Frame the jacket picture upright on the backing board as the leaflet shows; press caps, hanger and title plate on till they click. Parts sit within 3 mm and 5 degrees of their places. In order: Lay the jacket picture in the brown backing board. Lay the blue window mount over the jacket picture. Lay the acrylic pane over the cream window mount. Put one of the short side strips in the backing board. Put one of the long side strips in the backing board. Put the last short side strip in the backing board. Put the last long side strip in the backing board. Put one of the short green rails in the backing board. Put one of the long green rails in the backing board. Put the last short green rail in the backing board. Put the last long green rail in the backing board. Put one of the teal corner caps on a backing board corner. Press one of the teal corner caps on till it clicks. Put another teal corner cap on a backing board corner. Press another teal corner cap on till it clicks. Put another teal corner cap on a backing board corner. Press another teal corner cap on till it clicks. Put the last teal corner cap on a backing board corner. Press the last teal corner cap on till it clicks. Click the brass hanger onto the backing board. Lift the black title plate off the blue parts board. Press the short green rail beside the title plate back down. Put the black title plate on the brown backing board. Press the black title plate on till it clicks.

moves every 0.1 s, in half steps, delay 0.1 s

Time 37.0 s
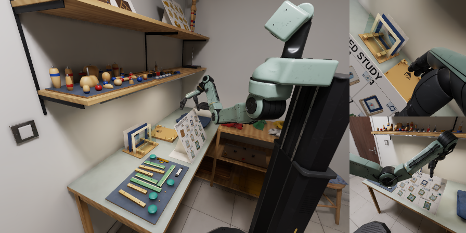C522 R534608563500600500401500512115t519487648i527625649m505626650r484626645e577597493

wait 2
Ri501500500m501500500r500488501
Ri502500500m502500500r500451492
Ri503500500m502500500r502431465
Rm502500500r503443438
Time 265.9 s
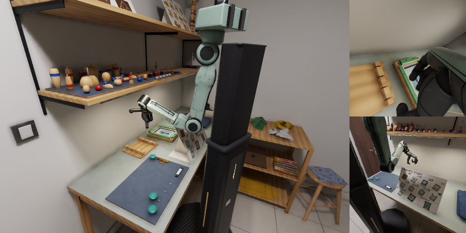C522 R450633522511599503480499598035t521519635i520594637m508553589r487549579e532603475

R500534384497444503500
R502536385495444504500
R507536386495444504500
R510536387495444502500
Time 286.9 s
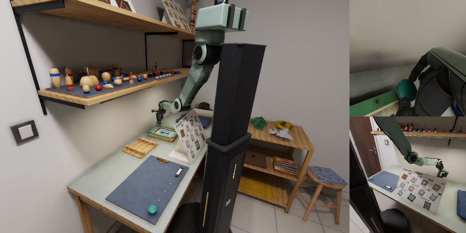C522 R463669622500600499473501596024t522526629i523585630m508554576r487551568e515586521

hold
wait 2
R502502499
R503506501501500502500
R503506501
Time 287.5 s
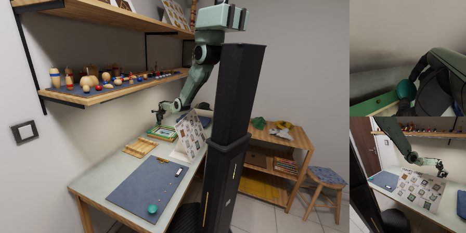C522 R463670622500600500473500596024t522526629i523585630m508554576r487551568e515586522

R500504500
R500504500
R500506500
R500506500
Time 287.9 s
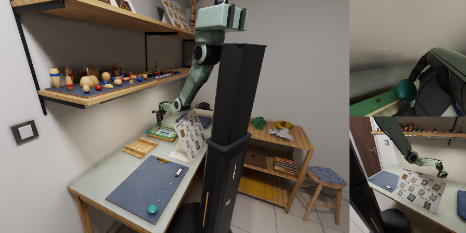C522 R463671622499600500473500596024t522526629i523585630m508554576r487551568e515586522

R500506500
hold
hold
hold
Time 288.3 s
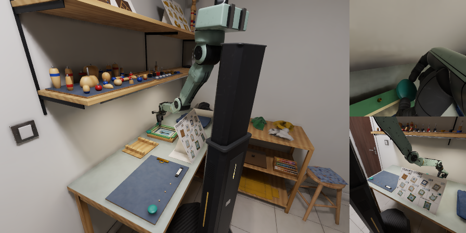C522 R464672622499600500473500596024t522526629i523585630m508554576r487551568e515586523

R499504498t501506498i501493498
Rt500501500i500499500
Rt500499500i500501500
R500498500
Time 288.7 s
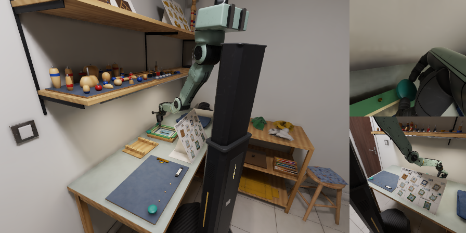C522 R463673622499600500473500596024t522526629i523586631m508554576r487551568e515586523

R500490500t500498500
R500484500i500501500
R501480502502500499500t499495502i499505501m500499503r500499503
R499476507504500500500t497493508i498508507m500499507r500499506
